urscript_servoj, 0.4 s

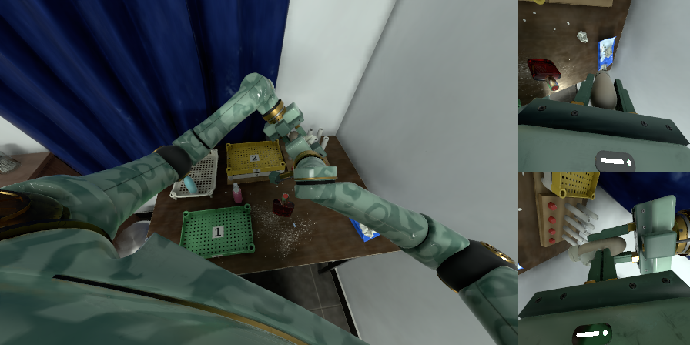R joints 60 12 -78 109 25 -95 -34, 520 66 278, 87 29 -41, 8 73 68, 2. L joints 54 21 -35 83 109 -102 -90, 549 68 255, 6 -70 -71, 34 -66 67, 35. Torso joints 358. Base. Head 24 53. Camera 127 30 636, 56 24 -79, 40 -92 0
servoj([1.0505, 0.2045, -1.3604, 1.9084, 0.4296, -1.6620, -0.5911]) # right
rq_move(251) # right
servoj([0.9450, 0.3743, -0.6054, 1.4569, 1.9023, -1.7742, -1.5643]) # left
rq_move(173) # left
set_torso([0.358])
set_base([0.000, 0.000, 0.0000])
set_head([0.4139, 0.9183])

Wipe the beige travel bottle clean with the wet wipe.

servoj([1.0276, 0.1557, -1.3245, 1.9774, 0.4783, -1.8003, -0.5809]) # right
rq_move(250) # right
servoj([0.9541, 0.3752, -0.6199, 1.4497, 1.9112, -1.7739, -1.5039]) # left
rq_move(183) # left
set_base([0.000, 0.000, -0.0004])
